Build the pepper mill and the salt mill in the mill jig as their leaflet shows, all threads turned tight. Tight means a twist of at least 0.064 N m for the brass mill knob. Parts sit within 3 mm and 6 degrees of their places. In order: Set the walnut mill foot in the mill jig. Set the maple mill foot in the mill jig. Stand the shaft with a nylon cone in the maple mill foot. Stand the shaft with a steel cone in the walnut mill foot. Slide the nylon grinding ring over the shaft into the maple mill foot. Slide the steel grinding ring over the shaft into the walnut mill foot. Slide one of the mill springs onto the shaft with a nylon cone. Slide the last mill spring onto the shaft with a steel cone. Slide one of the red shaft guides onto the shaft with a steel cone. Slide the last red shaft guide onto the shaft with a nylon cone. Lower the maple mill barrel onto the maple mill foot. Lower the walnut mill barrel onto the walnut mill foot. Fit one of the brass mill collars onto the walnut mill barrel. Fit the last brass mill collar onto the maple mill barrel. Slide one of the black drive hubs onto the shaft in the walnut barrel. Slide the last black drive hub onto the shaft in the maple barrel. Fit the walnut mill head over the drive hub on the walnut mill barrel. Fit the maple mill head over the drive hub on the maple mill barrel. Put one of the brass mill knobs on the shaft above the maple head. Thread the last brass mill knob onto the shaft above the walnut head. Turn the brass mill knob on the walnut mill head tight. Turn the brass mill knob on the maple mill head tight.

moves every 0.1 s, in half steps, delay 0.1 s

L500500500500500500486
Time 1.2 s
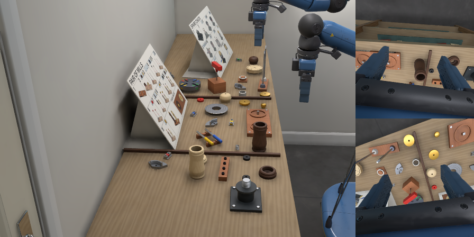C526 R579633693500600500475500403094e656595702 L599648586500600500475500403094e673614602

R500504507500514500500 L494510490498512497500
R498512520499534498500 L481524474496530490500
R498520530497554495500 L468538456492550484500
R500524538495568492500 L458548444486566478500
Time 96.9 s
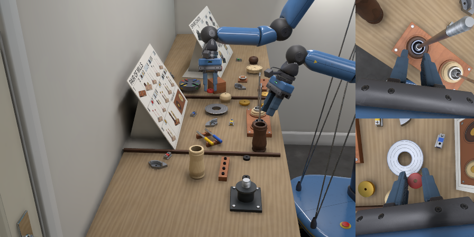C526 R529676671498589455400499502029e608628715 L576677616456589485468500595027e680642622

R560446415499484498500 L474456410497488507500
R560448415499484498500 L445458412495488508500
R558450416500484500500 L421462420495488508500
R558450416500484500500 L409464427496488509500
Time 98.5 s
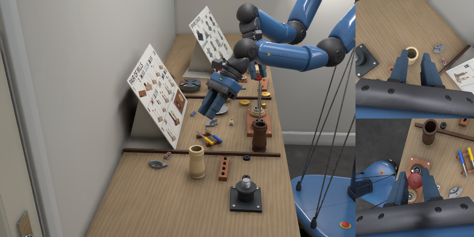C526 R567644619514589457405500469029e614624691 L512645550443573461444500583027e620614599

L475488483
hold
L500500504501500502500
hold
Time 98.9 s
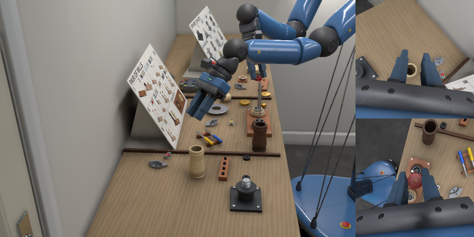C526 R567644619514589457405500469029e614624691 L505643544443571459442501582027e613605596

hold
L500500500
R502500499
R508502486
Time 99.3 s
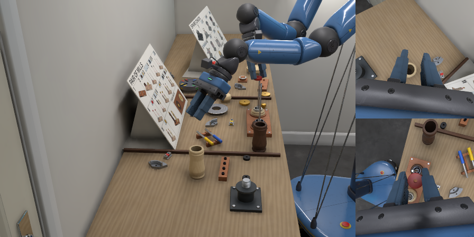C526 R567644619514589457405500469029e614624692 L505643545442571459442500582027e614605596

R516504473
R516508476
R507516489498500501500
R501528497
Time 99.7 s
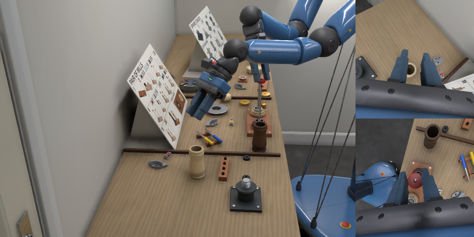C526 R570646615514589457405500469029e615624690 L505643544442571459442500582027e614605596

R501540502
R501558502
R500576500
R500586500
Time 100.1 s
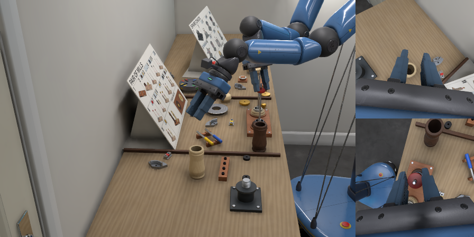C526 R570657615514589457405500469029e617626692 L505643545442571459442500582027e614606596

R500586500
R501582502
R501576502
R500554500
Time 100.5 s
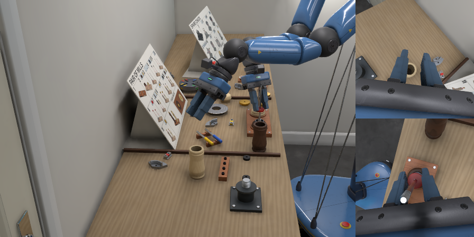C526 R570676615514589457405500469029e620628694 L505643544442571459442500582027e614606596

R500530500
R500512500
hold
hold
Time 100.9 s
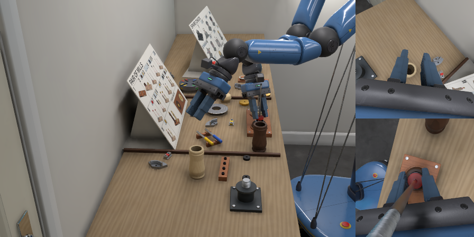C526 R570682615514589457405500469029e620628694 L505643545442571459442500582027e614605596

R500498500500500500515
hold
hold
hold
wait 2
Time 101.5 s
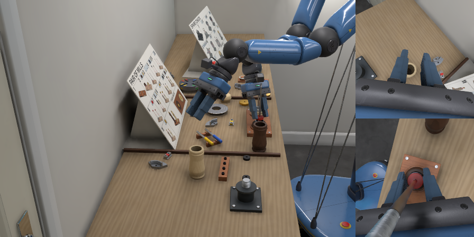C526 R569682615514589457405500469040e620628694 L505643545442571459442500582027e614605596

R501492502
R501474502
R500452500
R500432500
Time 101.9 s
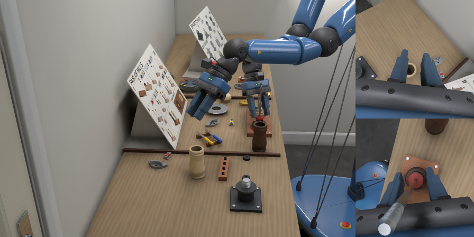C526 R570679615514589456405500469044e620628694 L505643544442571459442500582027e614605596

R499426506502502499500
R489434521503508501500
R476448541503514501500
R461458562503520501500
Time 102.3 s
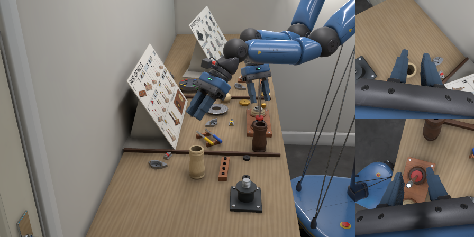C526 R568664617512589457404500472044e619628694 L505643544442571459442500582027e614605596

R449468577503526501500
R438478589500532500500
R429488594497534499510
R423498591493536500500
